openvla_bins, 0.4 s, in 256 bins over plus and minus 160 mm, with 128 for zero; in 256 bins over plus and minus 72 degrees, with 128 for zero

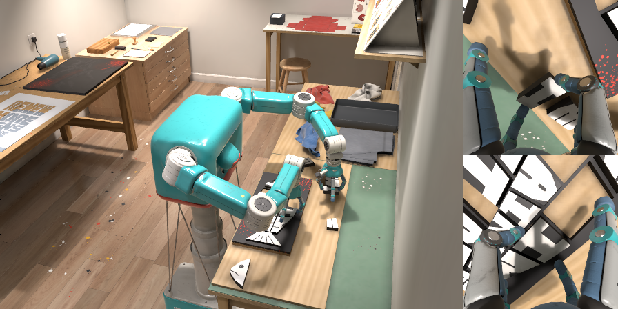R 226 213 1785, -3 82 57, 91 25 -32, 64, tips 0 -38 123, 88 0 115, 0 39 123, -87 0 115. L 414 140 1866, 4 84 54, -99 -1 11, 56, tips 0 34 123, 87 0 116, 0 -35 123, -87 0 115. Base. Camera 1212, -4 -84 -54

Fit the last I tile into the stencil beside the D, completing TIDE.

108 137 99 126 93 105 132 128 128 128 132 128 124 128 128 128 123 128 124 90 131 117 125 87 102 83 128 128 128 128 128 128 128 128 128 128 128 128 128 128 128
